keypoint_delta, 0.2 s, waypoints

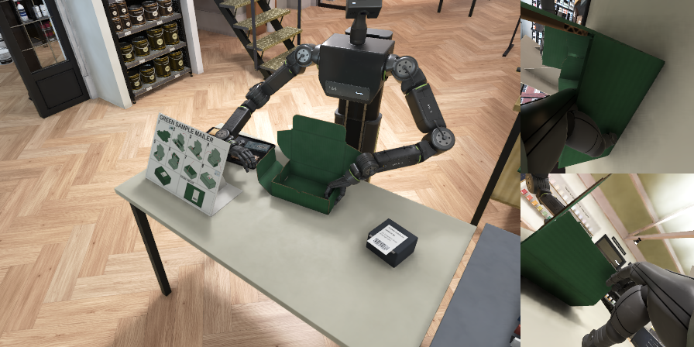R -84 949 1243, 39 68 -62, 44 -73 -52, 72, tips 12 -3 104, 18 82 105, 4 82 105, -10 82 102, -23 81 89. L 242 1002 1068, -21 87 -45, 87 -5 -50, 4, tips 11 -32 103, 18 -49 104, 4 -49 104, -11 -49 102, -23 -53 91. Base. Camera 1023, -3 62 78, 100 5 0

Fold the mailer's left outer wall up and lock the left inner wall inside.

R540517478498501497508493500t500500500m500500500r500500500l500501500 L503515501492497496500496492t506469481i499514494m500507496r501505498l500500500 B500500500
